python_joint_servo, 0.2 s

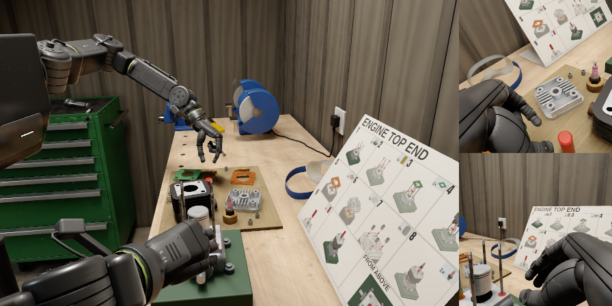R joints 35 54 -47 106 118 -36 -15, 481 -98 175, -18 76 -63, 79 49 36, 11, tips 13 27 105, 18 51 105, 3 51 105, -10 52 102, -23 53 92. L joints 64 100 -92 115 107 -24 1, 396 386 110, -2 -39 -92, -100 6 0, 12, tips 12 -22 105, 13 -56 106, 5 -37 62, -8 -33 55, -18 -33 50. Torso joints 812. Base. Camera 625 -479 462, -18 92 -35, 98 18 -4
right.servo_j([0.613, 0.951, -0.812, 1.849, 2.062, -0.623, -0.259])
right.gripper.move(0.011)
right.move_thumb(0.013, 0.027, 0.105)
right.move_index(0.018, 0.051, 0.105)
right.move_middle(0.003, 0.051, 0.105)
right.move_ring(-0.010, 0.052, 0.102)
right.move_little(-0.023, 0.053, 0.092)
left.servo_j([1.115, 1.751, -1.598, 2.007, 1.872, -0.411, 0.024])
left.gripper.move(0.012)
left.move_thumb(0.012, -0.022, 0.105)
left.move_index(0.013, -0.056, 0.106)
left.move_middle(0.005, -0.037, 0.062)
left.move_ring(-0.008, -0.033, 0.055)
left.move_little(-0.018, -0.033, 0.050)
torso.move(0.812)
base.move(0.000, 0.000, 0.000)

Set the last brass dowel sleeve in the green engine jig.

right.move_index(0.018, 0.051, 0.106)
right.move_ring(-0.010, 0.051, 0.102)
right.move_little(-0.023, 0.054, 0.092)
left.servo_j([1.210, 1.744, -1.740, 1.784, 2.280, -0.484, -0.478])
left.move_little(-0.017, -0.033, 0.050)
